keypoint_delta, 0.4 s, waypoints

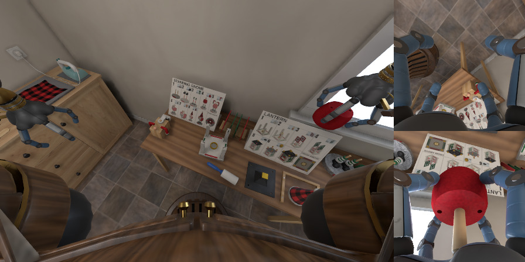R 582 424 364, 0 100 7, -51 -6 86, 103, tips 0 -62 178, 62 0 179, 0 61 179, -60 1 178. L -648 525 336, 0 100 0, -89 0 45, 130, tips 0 75 179, 74 0 179, 0 -74 179, -75 0 179. Base. Head 0 57. Camera 868, 0 84 54, 100 0 0

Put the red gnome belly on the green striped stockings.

R644500461486498508519501492t500521495i468500491m500469491r530501492 L500500500496500502504500498t500500499i500500500m500500500r499500500 B500500500
